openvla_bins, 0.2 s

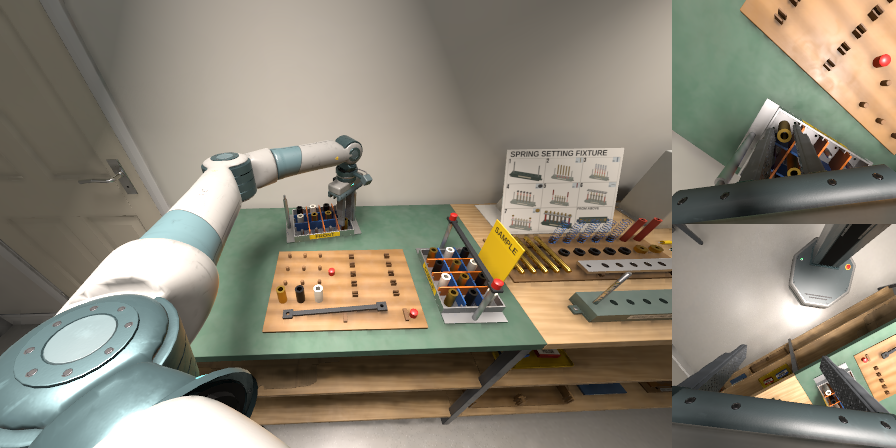R 454 173 217, 0 78 63, -80 -38 47, 128. L 33 -17 882, 0 78 63, -63 49 -60, 32. Base. Head 37 39. Camera 602, 0 -78 -63

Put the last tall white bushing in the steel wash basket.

128 128 128 128 128 128 255 127 121 119 128 128 128 64 128 128 128 128 128
